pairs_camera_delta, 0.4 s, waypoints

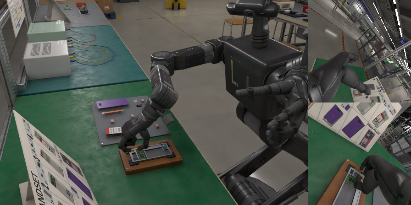R -68 168 992, -2 87 49, -96 12 -26, 9, tips 18 29 106, 18 64 108, 7 43 73, -10 41 63, -21 39 58. L 200 13 565, -96 25 -14, -26 -56 79, 96, tips 15 12 123, 21 -106 124, 4 -106 125, -13 -107 122, -28 -104 102. Base. Camera 665, 0 -88 -48

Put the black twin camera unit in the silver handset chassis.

R: position x=-1 y=-4 z=+4 rotation rx=-0.4 ry=+0.2 rz=-0.5 grip=+1 thumb thumb_x=+0 thumb_y=+0 thumb_z=+0 index index_x=+0 index_y=+0 index_z=+0 middle middle_x=+0 middle_y=+0 middle_z=+0 ring ring_x=+0 ring_y=+0 ring_z=+2 little little_x=+0 little_y=+0 little_z=+1 | L: position x=+0 y=+0 z=+0 | base forward=+0 left=+0 turn_left=+0.0
